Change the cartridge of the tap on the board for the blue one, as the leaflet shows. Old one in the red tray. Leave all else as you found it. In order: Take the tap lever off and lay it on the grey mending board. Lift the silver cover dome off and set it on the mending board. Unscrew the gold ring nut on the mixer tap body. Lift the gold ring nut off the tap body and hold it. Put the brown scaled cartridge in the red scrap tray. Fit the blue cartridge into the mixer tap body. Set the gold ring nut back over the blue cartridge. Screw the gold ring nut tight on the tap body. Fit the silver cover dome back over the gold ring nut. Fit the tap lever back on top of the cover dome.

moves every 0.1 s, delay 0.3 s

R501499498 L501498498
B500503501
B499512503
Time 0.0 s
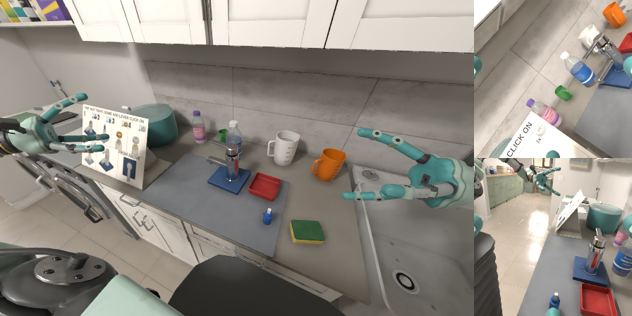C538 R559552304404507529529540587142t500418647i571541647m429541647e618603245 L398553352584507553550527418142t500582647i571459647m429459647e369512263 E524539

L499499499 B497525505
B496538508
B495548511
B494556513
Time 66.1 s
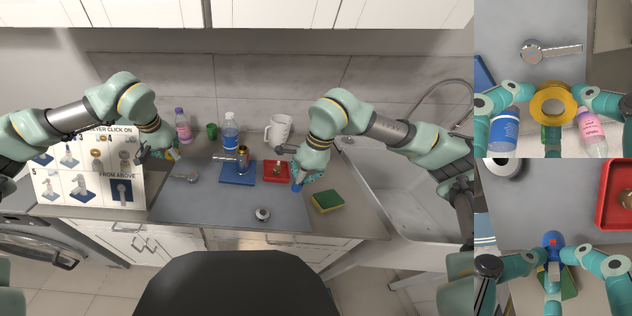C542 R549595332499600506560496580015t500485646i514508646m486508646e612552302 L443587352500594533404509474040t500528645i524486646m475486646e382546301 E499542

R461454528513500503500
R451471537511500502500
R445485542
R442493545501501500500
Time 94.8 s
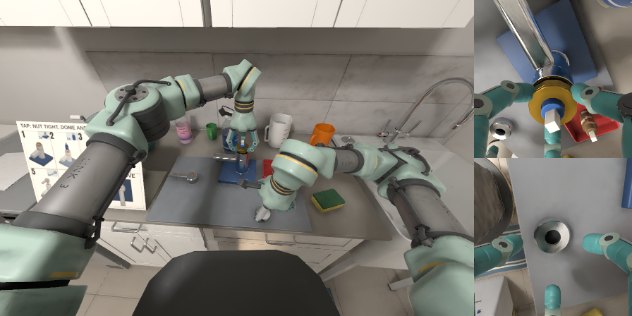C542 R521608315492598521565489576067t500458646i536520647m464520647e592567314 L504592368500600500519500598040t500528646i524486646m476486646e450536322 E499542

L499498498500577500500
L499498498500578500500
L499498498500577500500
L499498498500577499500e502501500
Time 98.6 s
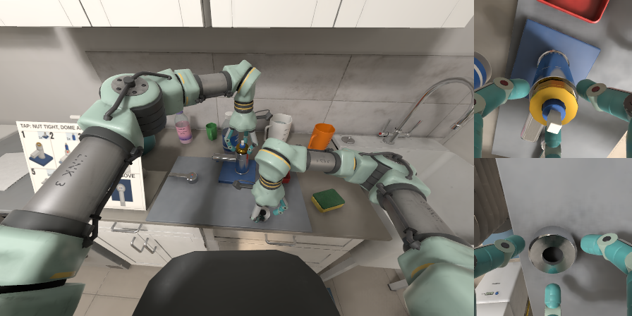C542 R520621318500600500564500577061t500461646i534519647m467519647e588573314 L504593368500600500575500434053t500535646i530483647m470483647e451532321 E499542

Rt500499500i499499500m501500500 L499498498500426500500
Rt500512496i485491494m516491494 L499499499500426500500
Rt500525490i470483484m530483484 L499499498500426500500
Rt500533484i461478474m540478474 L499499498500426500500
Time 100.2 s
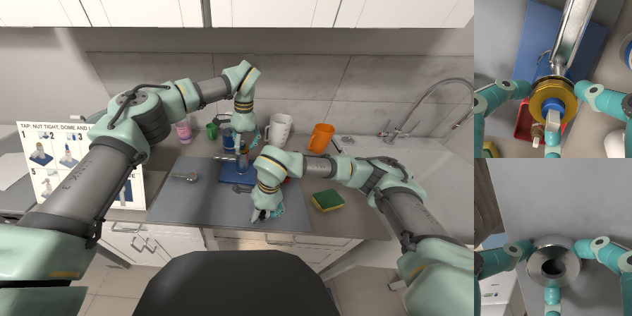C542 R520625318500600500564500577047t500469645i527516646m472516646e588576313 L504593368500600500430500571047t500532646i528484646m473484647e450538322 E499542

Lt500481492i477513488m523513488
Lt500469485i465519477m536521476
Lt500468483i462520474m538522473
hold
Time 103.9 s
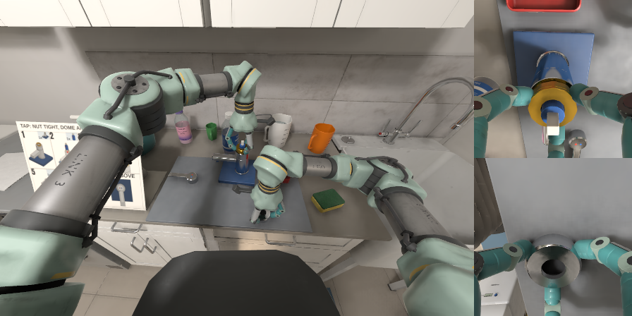C542 R520625318500600500564500577047t500469645i527516646m472516646e588576313 L504593368500600500536500407040t500527645i521482645m473489646e451530321 E499542

hold
Li469527475m544512473
Ri461479475m539479475
Li469528475m545511473
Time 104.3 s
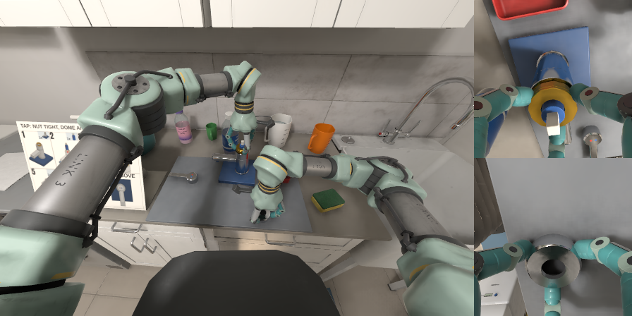C542 R520625318500600500564500577047t500469645i527516646m472516646e588576313 L504593368500600500521500402040t500527645i521482645m472490646e451530321 E499542

L499497499501500500500
L499497499501495500500i469529475
L499497499501489500500t500477490i473521483m537512480
L499497499500489500500t500492497i491508496m513504496
Lt500501500i500499500m499500500
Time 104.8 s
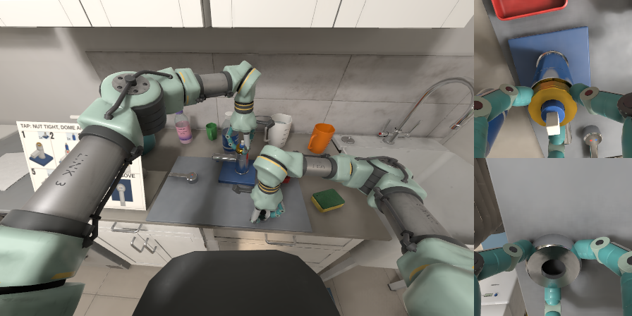C542 R520625318500600500564500577047t500469645i527516646m472516646e588576314 L504593368500600500522500402040t500527645i521483645m473489646e451530321 E499542

Lt500502500i500498500m498500500
L499498498t500502500i501497500m497500500
Lt500503500i502497500m497499500
Lt500506500i507498500m496495500
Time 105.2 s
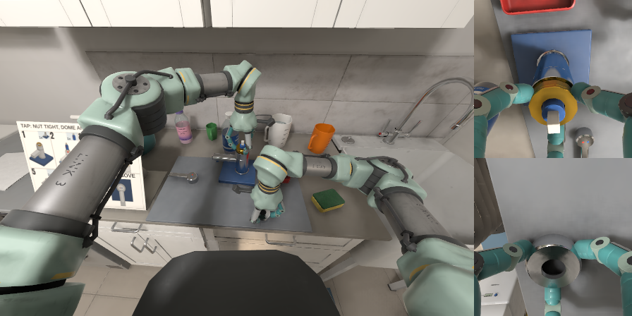C542 R520625318500600500564500577047t500469645i527516646m472516646e589576314 L504593368500600500532500405044t500530646i524483646m472488647e452530321 E499542

Li507499500m497495500
Li505501500m499496500
Li503501500m500498500
Lt500501501
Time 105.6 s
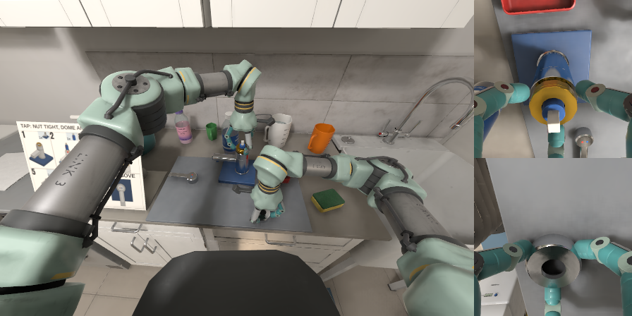C542 R520625318500600500564500577047t500469645i527516646m472516646e588576314 L504592368500600500532500405054t500535646i528480646m468485647e451530321 E499542

Lm500499500
L499497498
L499490498
L499480498
L498469498501499499500
L495464496502497499500
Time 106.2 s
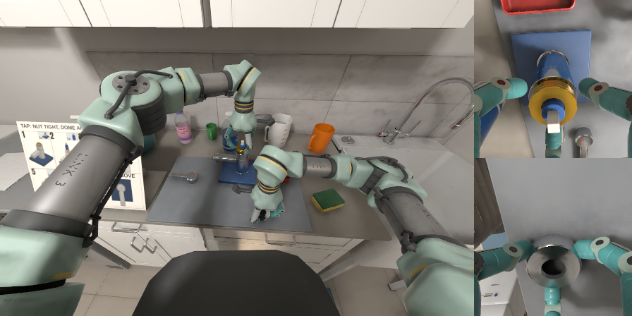C542 R520625318500600500564500577047t500469645i527516646m472516646e588576314 L504593368500600500532500405059t500537647i532481646m468482647e451530321 E499542

L485472494505492498500e477486497
L475487491509486497500e455494499
L467503489512482496500
R499497499 L463513487513479494500
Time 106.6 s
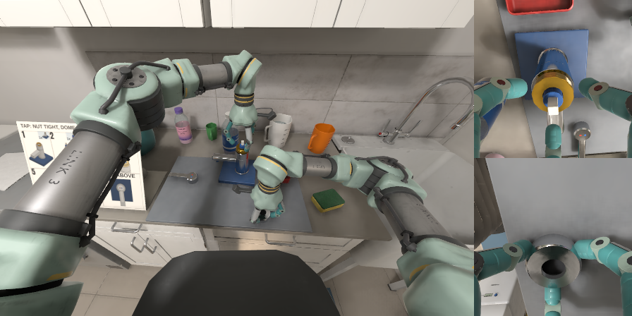C542 R520625318500600500564500577047t500469645i527516646m472516646e588576313 L504586368500600500533500405059t500537647i532481646m468482647e451526319 E499542

R499490499 L463518486513478493500
R500481499 L463520485512478492500
R499470501501500501500e499485504 L463521485511478492500
R498461504503500502500m540480475 L462523486510477492500
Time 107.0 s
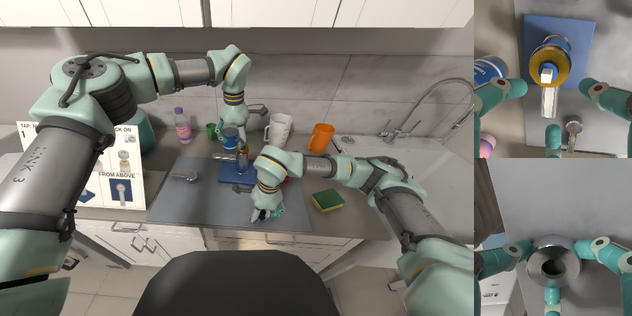C542 R520625318500600500564500577047t500469645i527516646m472516646e588576314 L496584366503599511547509412059t500537647i532481646m468482647e436524319 E499542

R496451510508500503500 L461523486508476492500
R494444516513500505500 L460524486506476493500
R491438524516500506500 L459524486505476493500
R489438530517500506500e498460505 L458524486504476493500
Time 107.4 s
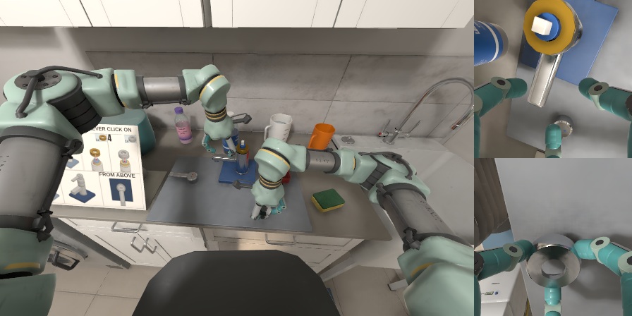C542 R520618319499600501564499577047t500469645i527516646m472516646e589572315 L485590363506597524567514427059t500537647i532481646m468482647e418529317 E499542

R486441539513500505500e492462506 L458525486503475493500
R484447547e485465507 L458525486501475493500
R481455555501500500500e476466509 L458526486500475494500
R480461560495500498500e466468511 L459524487499475494500
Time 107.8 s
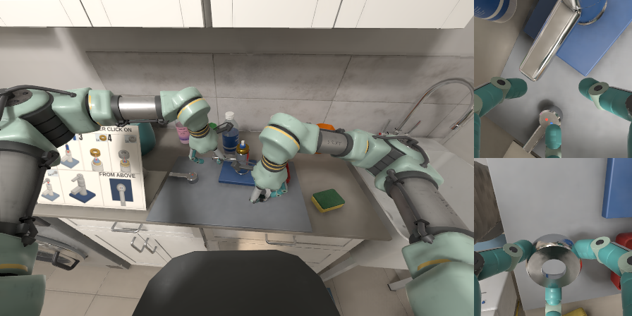C542 R518601325494599515564492576047t500469645i527516646m472517646e589560316 L473598359507595532584512447059t500537647i532481646m468482647e404535313 E499542

R479467563490500496500t500529487i460480474m539479475 L464521488499478495500
R479472563488500495500 L471516490500482496500
R480477560487500495500 L481511492500489498500
R482480555488501495500
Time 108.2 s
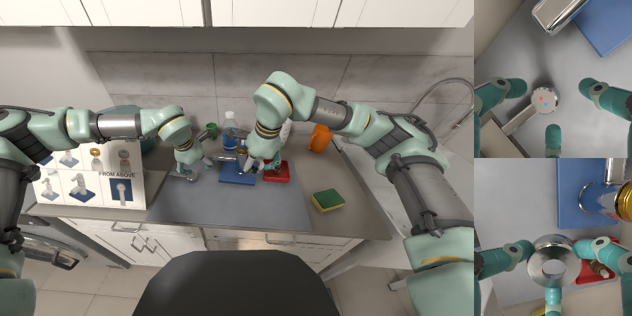C542 R512586341493598520564489576047t500469645i527516646m472517646e583549319 L460605356505594534595506471059t500537647i532481646m468482647e393541308 E499542

R486488545491501496500
R491499531494500498500
R495506517497500499500
R499507507
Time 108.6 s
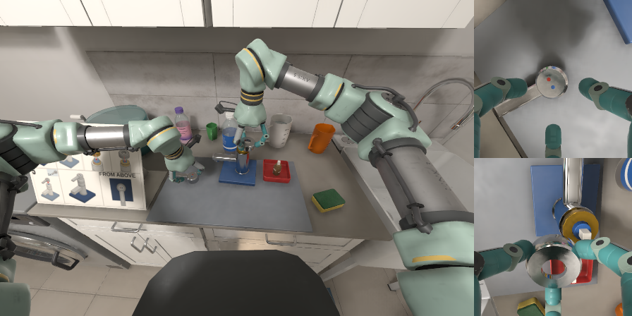C542 R507579360498600506564497577047t500470645i527517646m472517646e567538322 L452610353503594535599502486059t500537647i532481646m468482647e387545304 E499542

hold
hold
hold
hold
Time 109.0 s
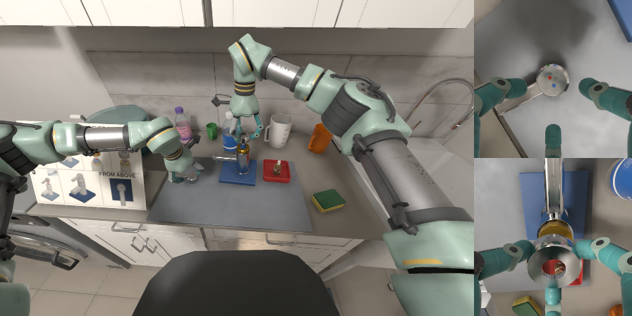C542 R504579368500600500564500577047t500470645i527517646m472517646e557535322 L452611353502594535599502486059t500537647i532481646m468482647e387545304 E499542

R501499499
hold
L502499500
hold
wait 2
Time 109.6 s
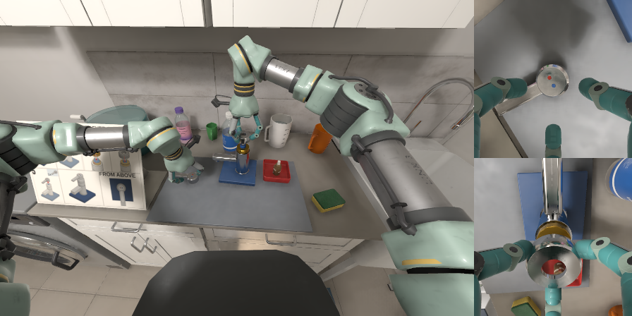C542 R504580368500600500564500577047t500470645i527517646m472517646e556535323 L452611353502594535599502486059t500537647i532481646m468482647e387545304 E499542

R501500498 L501499499
R501506498
R501513498
R502519499
R502520499
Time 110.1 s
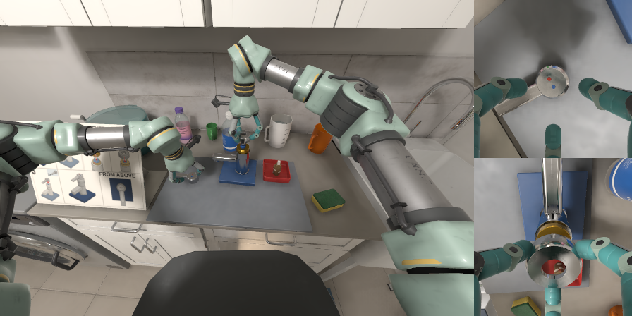C542 R504580368500600500564500577047t500470645i527517646m472517646e556535323 L452611354502594535599502486059t500537647i532481646m468482647e388545305 E499542

R502517499
R501512498500501500500
R501506498500505500500
R500503498500509500500e498510500
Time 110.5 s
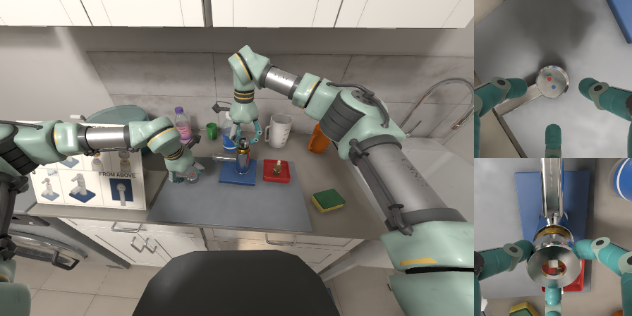C542 R504586368500600500564500577047t500470645i527517646m472517646e557539323 L452611354502594535599502486059t500537647i532481646m468482647e388545305 E499542

R501502498500516500500
R501502498500521500500
R501502499500524500500
R501502499500525500500
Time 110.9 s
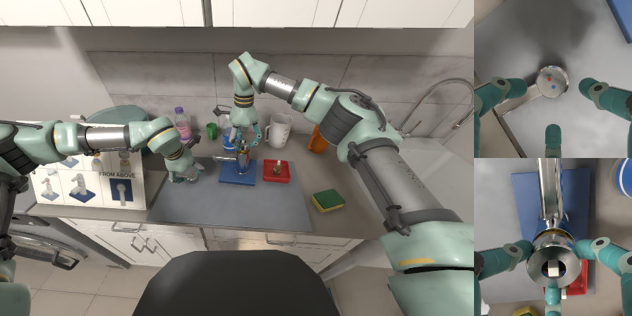C542 R504588368500600500568500573047t500470645i527517646m472517646e558541324 L452611354502594535599502486059t500537647i532481646m468482647e388545305 E499542

R501502499500526500500
R501501498500526500500
R501501499501526500500
R501501499501526500500
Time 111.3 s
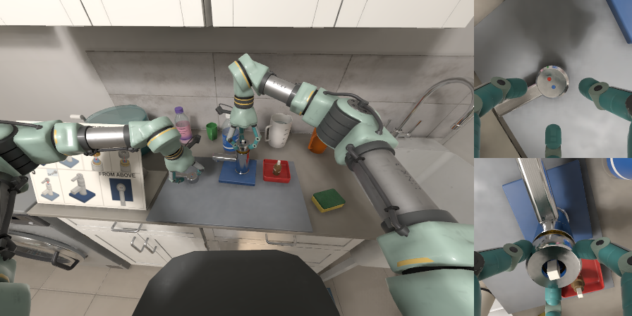C542 R504589368500600500584500554047t500470645i527517646m472517646e557543324 L452611354502594535599502486059t500537647i532481646m468482647e388545305 E499542

R501501499501526500500
R501501499500526500500
R501501499500526500500
R501501498500525500500
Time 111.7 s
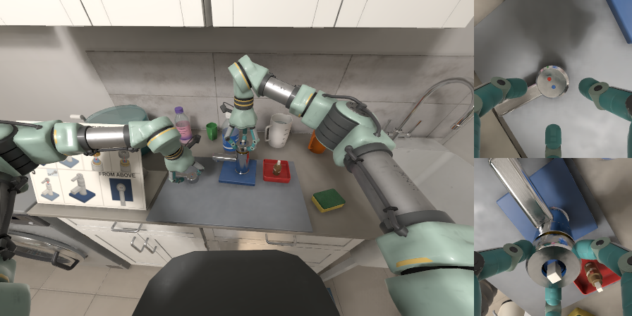C542 R504590368500600500596500530047t500470645i527517646m472517646e557545324 L452611354502594535599502486059t500537647i532481646m468482647e388545305 E499542

R501500498500518500500
hold
Rm540480474
hold
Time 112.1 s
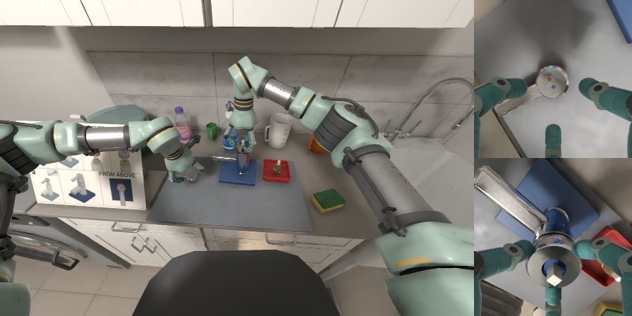C542 R504591368500600500600500503047t500470645i527517646m472517646e557546324 L452611354502594535599502486059t500537647i532481646m468482647e388545305 E499542

hold
R501499499
hold
R501501499 L501500501497500500500
R501504499 L501503504491499500500
R501506498 L501507508485499501500
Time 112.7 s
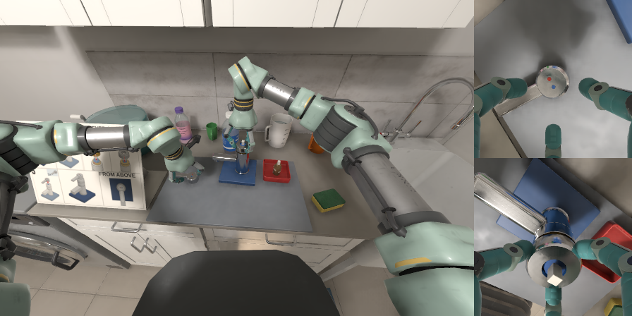C542 R504591368500600500600500497047t500470645i527517646m472517646e557547324 L452611354502594535599502486059t500537647i532481646m468482647e388545305 E499542

R501507499 L501510511480499501500
R501507498 L501512512478499501500
R501508499500501500500 L501515512478499501500
R501510499 L501518510482499501500
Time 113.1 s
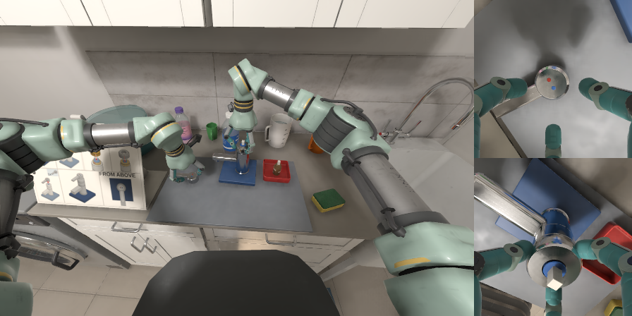C542 R504592368500600500600500497047t500470645i527517646m472517646e557548324 L452612355502597526599502487059t500537647i532481646m467482647e389545306 E499542

R501512499 L501521507488500501500
R501513499 L501522503t500494500i496502500m505502500
Rt500529486i462477475m538477476 L501522501497500500500
R501510499 L501518500t500494500i496502501m505502500
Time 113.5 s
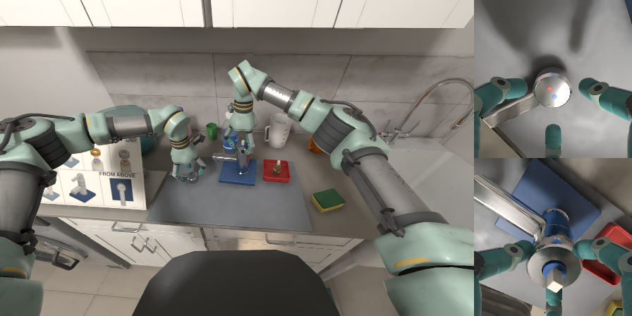C542 R504592369500600500600500496047t500470645i527517646m472517645e557548325 L452617358500600504599500488059t500537647i532481646m467482647e397546312 E499542

R501504498 Lt500494500i496502501m504503500
R501500498 Lt500494500i496503500m504503500
R501497498 Lt500497500i495503500m504503500
R501495498 Lt500500499i498502500m505503500
